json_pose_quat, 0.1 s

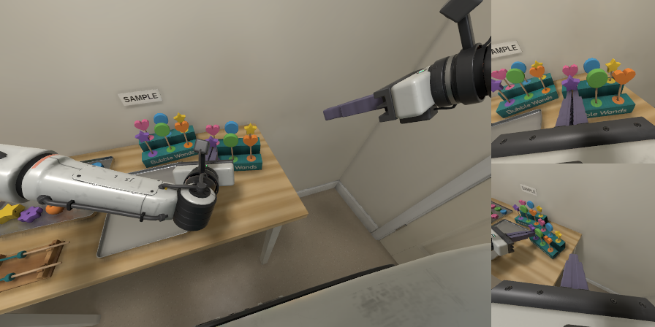R 428 -293 238, 71 28 -65, 37 -93 0, 0. L 532 -16 85, 90 -17 -40, -18 -98 1, 3. Base. Camera 146 -20 446, 65 -17 -74, -25 -97 0
{"right": {"position": [0.428, -0.293, 0.238], "rotation": [0.078, -0.892, -0.171, -0.412], "gripper": 0.000}, "left": {"position": [0.532, -0.016, 0.085], "rotation": [0.054, 0.833, -0.075, 0.545], "gripper": 0.003}, "base": [0.000, 0.000, 0.000]}

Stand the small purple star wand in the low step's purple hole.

{"left": {"position": [0.532, -0.016, 0.082], "rotation": [0.054, 0.834, -0.075, 0.544], "gripper": 0.020}}
